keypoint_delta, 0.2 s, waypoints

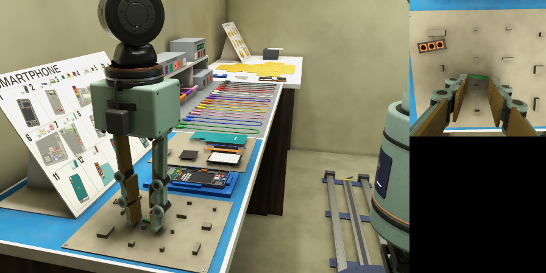R -110 348 549, 0 100 0, 91 0 -41, 37. Camera 1181, 0 35 94, 100 1 0

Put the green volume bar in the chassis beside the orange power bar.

R500502501
